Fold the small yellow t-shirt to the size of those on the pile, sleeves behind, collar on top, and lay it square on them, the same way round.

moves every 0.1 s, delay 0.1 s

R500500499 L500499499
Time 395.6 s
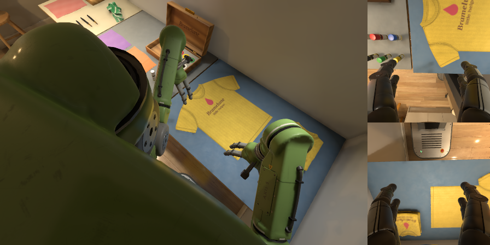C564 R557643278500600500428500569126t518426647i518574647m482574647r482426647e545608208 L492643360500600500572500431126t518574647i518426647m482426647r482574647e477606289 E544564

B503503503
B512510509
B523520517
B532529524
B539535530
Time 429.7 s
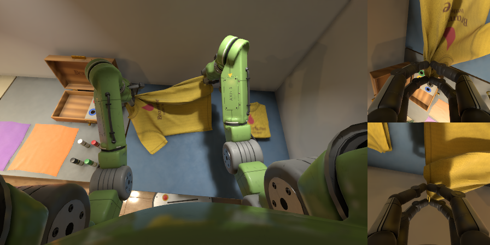C563 R531632374491589544402499481000t518490645i518504643m482507644r482492644e545616280 L441638352492591540517541410000t519509645i518494643m482493644r482508644e449620261 E494563

R493481505504496501500i500472482r500532480 L494484495503496501500
R492481504504496501500m500469480 L493484495504496501500
R491481504505496502500t500522487 L493484495504496502500
R491481504505496502500m500468480 L493484494503496502500
R491482505504496501500 L494483494503496501500
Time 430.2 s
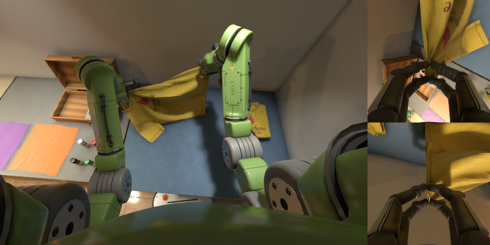C563 R526622377485585551404498474000t518490645i518504643m482507644r482492644e544614283 L437629350487588545522547415000t519509645i518494643m482493644r482508644e449619259 E494563

R490482505504496501500 L493484494504496501500
R489481505504497502500 L493485494504496502500
R489482504504497502500 L493484494503496502500
R489483504505496502500i500471481 L493484493503496501500
R488483505505496502500 L493484493504496501500
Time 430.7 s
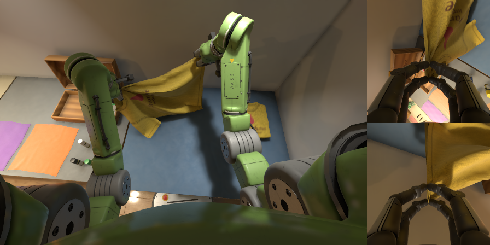C563 R520612380479580556406498467000t518490645i518504643m482507644r482492644e543611287 L433620347481585549527553420000t519509645i518494643m482493644r482508644e449617258 E494563

R487482505504496502500 L492484493504496501500
R487483504505495501500 L492485493503496501500
R487483504505496501500 L492485493503496502500
R486483505504496501500 L492484493504496502500e499500501
R485483504504496502500 L492484493504496501500e499500501
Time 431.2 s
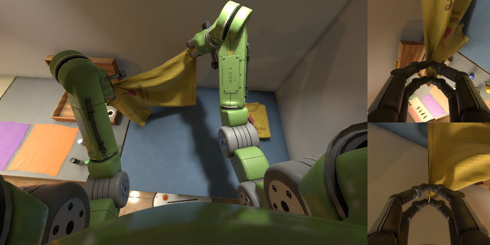C563 R513602384472575560409498460000t519491644i518504644m482506644r482492644e541609291 L428612344475581554532559426000t519509645i518494643m482493644r482508644e449616256 E494563

R485484504505496502500 L492485492504496501500e499498500
R485483504505496501500 L491484492503496502500e499497499
R485484504504496501500 L491485492503496502500e499497500
R484484504504496502500 L491484492504496501500e499498500
R485486504504496502500 L492486492504496501500e499499500
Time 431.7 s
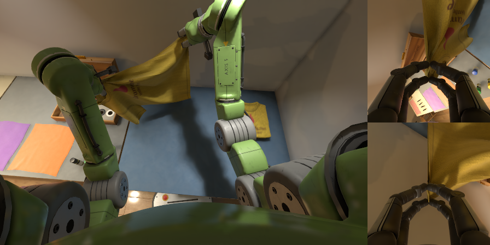C563 R504593387466570563412500452000t519492644i518503644m482507644r482492644e538605295 L423603340469576557535565433000t519509645i518494643m482493644r482508644e449615256 E494563

R491490502503498501500 L495491494e499499500
Le500499501
hold
hold
hold
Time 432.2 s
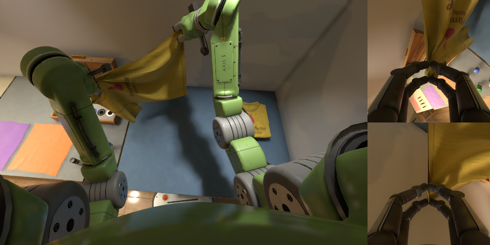C563 R500590388463567564413500450000t519492644i518503644m482507644r482492644e537604297 L421600339467574558537567435000t519509645i518494643m482493644r482508644e449614256 E494563

hold
R501500498
hold
hold
hold
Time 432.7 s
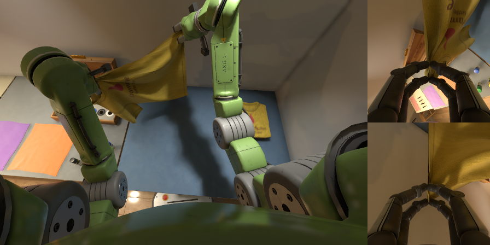C563 R500590388463567564413500450000t519492644i518503644m482507644r482492644e537604296 L421600339467574558537567435000t519509645i518494643m482493644r482508644e449614256 E494563

hold
hold
hold
hold
hold
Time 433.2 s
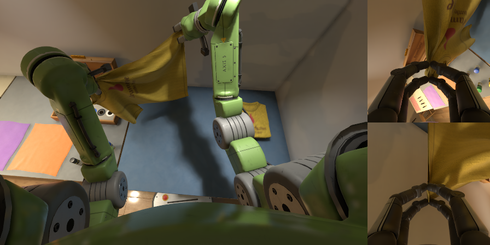C563 R500590388463567564413500450000t519492644i518503644m482507644r482492644e537604296 L421600339467574558537567435000t519509645i518494643m482493644r482508644e449614256 E494563

hold
hold
hold
hold
hold
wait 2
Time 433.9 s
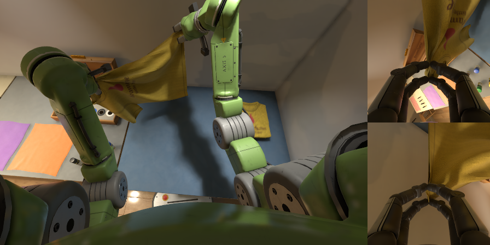C563 R500590388463567564413500450000t519492644i518503644m482507644r482492644e537604296 L421600339467574558537567435000t519509645i518494643m482493644r482508644e449614256 E494563

hold
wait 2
R496505505498496501500 L502506494499496501500
R492511510497492503500 L504512489497492502500
R491513512496491503500 L506514488496491503500
R492514511496491503500 L507513488497491503500
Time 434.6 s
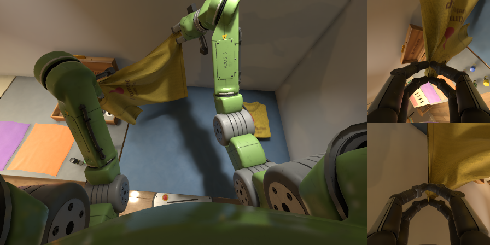C563 R498594391457568559417496444000t519492644i518503644m482507644r482492644e538604299 L422603336461575553540566436000t519509645i518494643m482493644r482508644e450615254 E494563

R494512508497492503500 L506513488497492502500
R495511506497492503500 L505511489497493502500
R495510505498493501500m500468479 L506511490497493501500
R495510504499494499500 L507513490498494499500
R495512504500496497500 L508513489500495497500
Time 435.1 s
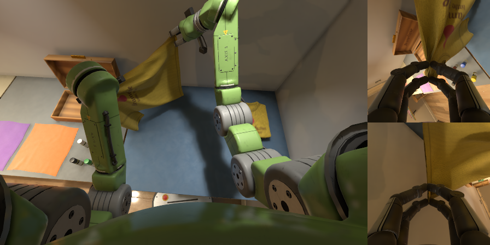C563 R494601395447570548427490433000t519493644i518502643m482507644r482493644e538606307 L425610330452576543547564439000t519509645i518494643m482493644r482508644e451616249 E494563

R496512503500496496500t500495503i500505504m500504502r500496502 L510512489501496497500
R497507501t500499503i500502504 L507508492500498498500
Ri500501503r500496502 L502503496
Rt500504501i500497501
R501500499t500506500i500495500
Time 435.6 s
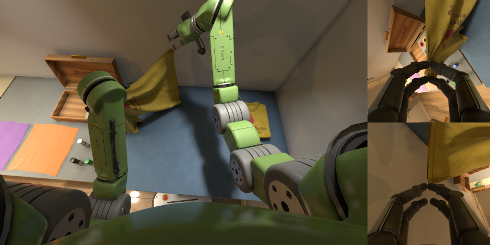C563 R492605397447572545429493429000t519491647i518505647m482510646r482489646e537607309 L428615327453578541552562441000t519509645i518494643m482493644r482508644e451617244 E494563

Rt500506499
R500499499t500508499
Rt500507497i500494496m500495498r500506498
Ri500493496m500494498
Rr500506498
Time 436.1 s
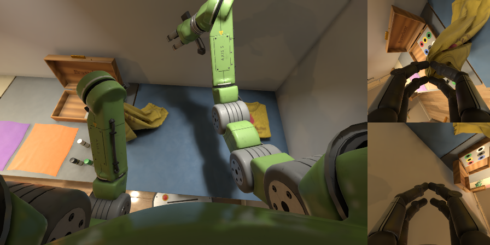C563 R492605397448572545429493430000t519494648i518506648m482509646r482491646e537607308 L428615327453578541552562441000t519509645i518494643m482493644r482508644e451617244 E494563

Rt500505497i500493496
hold
Ri500494497
Rt500504497
Ri500494497
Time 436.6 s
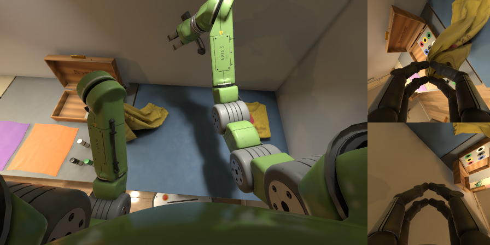C563 R492605397448572545429493430000t519494647i518506647m482506645r482493645e537607308 L428615327453578541552562441000t519509645i518494643m482493644r482508644e451617244 E494563

Rt500504498
hold
Ri500495497
Rt500504498i500495498
hold
Ri500495498
Ri500495498
R500501498500499499500t500503498i500496498
R499509494500496496500t500498499i500501499m500502500r500499500
R497518489500492492500t500489500i500510500m500509501r500492501
R496523487500490490500t500484500i500516500m500513501r500487501
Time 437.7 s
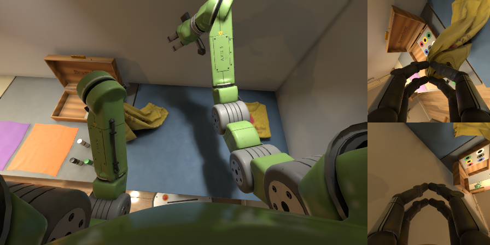C563 R492607396448574544431495428000t519493646i518506646m482507645r482493645e537607308 L428615327453578541552562441000t519509645i518494643m482493644r482508644e451617244 E494563

R496523488500489489500i500515501m500512501
R495523488500490489500t500493500
R494523488500490490500t500499500i500504500
R494522488500490490500i500501500
R494522489500490489500
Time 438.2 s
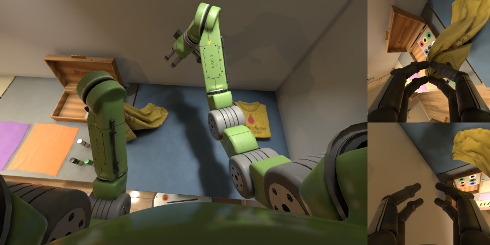C563 R489620389456583534447507416029t519478646i518522647m482520646r482480646e534609305 L428615327453578541552562441000t519509645i518494643m482493644r482508644e451617244 E494563

R493523489499490489500i500499500
R493522489499490490500t500501500
R493522489500490490500i500498500
R492522489500490490500t500499500i500501500m500502500r500498500
R492522489500489491500
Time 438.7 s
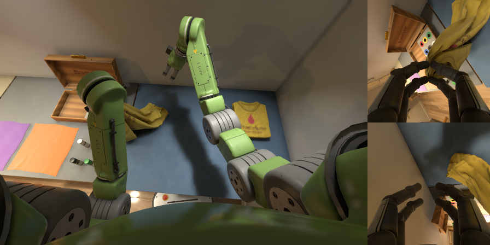C563 R486633384468591527466515407027t519479646i518521647m482520646r482480646e530611302 L428615327453578541552562441000t519509645i518494643m482493644r482508644e451617244 E494563

R492521490500488493500t500497500i500503500m500504500r500496500
R492521490499487494500i500503500
R491521490499487494500t500497500i500503500m500503500r500497500
R490521490499487494500t500497500i500503500m500503500r500497500
R490521490500487494500t500497500i500503500m500503500r500497500
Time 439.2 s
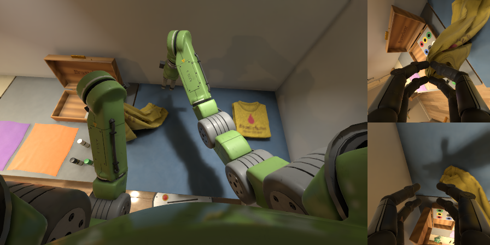C563 R481646378476595519491517402033t519476646i518524647m482524646r482476646e526612300 L428615327453578541552562441000t519509645i518494643m482493644r482508644e451617244 E494563

R489521491500487494500t500497500i500504500m500504500r500496500
R488521491499487494500t500497500
R488520491499487494500t500496500i500504500m500504500r500496500
R487520491500487494500
R487520491500487494500t500496500i500504500m500504500r500496500
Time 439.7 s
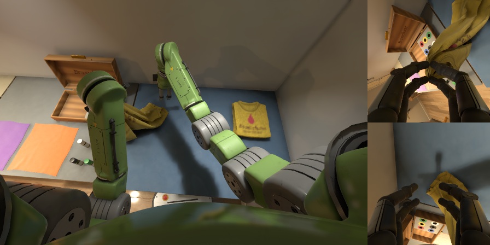C563 R475658373483598512518515403042t519471646i518529647m482529646r482471646e522612300 L428615327453578541552562441000t519509645i518494643m482493644r482508644e451617244 E494563

R488519491500488494500
R493511494500493497500
R498503498500498499500
hold
hold
